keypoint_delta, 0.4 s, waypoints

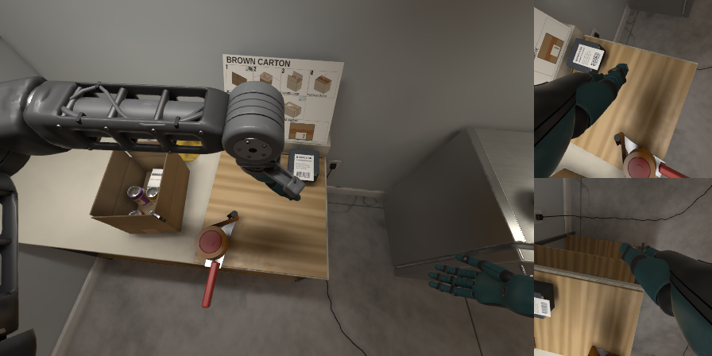R 361 470 64, -77 31 56, 30 95 -12, 30, tips 56 103 75, 27 143 97, 5 153 102, -18 145 97. L -18 415 151, -38 83 -40, -57 -56 -61, 29, tips 59 -102 74, 26 -141 100, 4 -153 103, -18 -144 99. Base. Head 10 62. Camera 1598, 0 88 47, 100 0 0

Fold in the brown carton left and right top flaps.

R500500500501505500498496501t501500500i500500500m500500500r500501500 L499500501504502501499497495t498499500i500498496m500499499r500498497 B500504523
